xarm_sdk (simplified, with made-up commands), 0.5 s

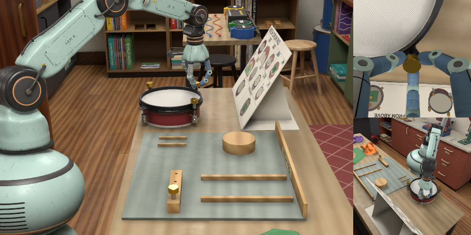R 415 -487 953, 2 -1 -100, 92 -40 2, 20, tips 0 -18 145, 15 9 145, -15 11 146. Base. Camera -1341 -509 1538, 92 5 -38, 4 -100 -3
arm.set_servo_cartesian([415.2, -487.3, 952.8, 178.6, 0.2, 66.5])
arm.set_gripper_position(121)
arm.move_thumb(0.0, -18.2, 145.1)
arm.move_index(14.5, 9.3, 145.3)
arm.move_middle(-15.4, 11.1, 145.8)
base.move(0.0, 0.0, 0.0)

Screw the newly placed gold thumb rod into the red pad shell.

arm.set_servo_cartesian([413.1, -486.4, 953.8, 179.4, -1.0, 3.5])
arm.set_gripper_position(31)
arm.move_thumb(0.0, -9.8, 141.3)
arm.move_index(1.8, 1.5, 138.4)
arm.move_middle(-3.2, -0.5, 137.8)
base.move(0.1, 0.1, 0.0)
